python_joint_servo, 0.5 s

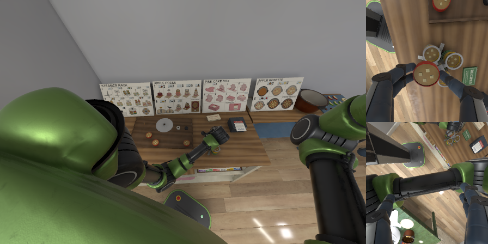R joints -4 76 129 -3 115 2, 274 -203 1500, 0 0 -100, 100 0 0, 126, tips 0 -75 146, 12 74 147, -12 74 147. L joints -24 5 106 -29 -83 -136, 517 82 945, 0 1 -100, 92 39 0, 43, tips 0 30 145, 12 -30 147, -12 -30 146. Torso joints 709. Base. Head 33 54. Camera 96 40 1706, 49 32 -81, 54 -84 0
right.servo_j([-0.069, 1.328, 2.254, -0.048, 2.004, 0.033])
right.gripper.move(0.126)
right.move_thumb(0.000, -0.075, 0.146)
right.move_index(0.012, 0.074, 0.147)
right.move_middle(-0.012, 0.074, 0.147)
left.servo_j([-0.427, 0.094, 1.845, -0.505, -1.443, -2.376])
left.gripper.move(0.043)
left.move_thumb(0.000, 0.030, 0.145)
left.move_index(0.012, -0.030, 0.147)
left.move_middle(-0.012, -0.030, 0.146)
torso.move(0.709)
base.move(0.000, 0.000, 0.000)
head.move(0.576, 0.942)

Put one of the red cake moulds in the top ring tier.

right.servo_j([-0.069, 1.329, 2.256, -0.049, 2.001, 0.033])
left.servo_j([-0.499, 0.167, 1.649, -0.536, -1.362, -2.266])
left.gripper.move(0.028)
left.move_thumb(0.000, 0.018, 0.142)
left.move_index(0.012, -0.019, 0.145)
left.move_middle(-0.012, -0.020, 0.145)
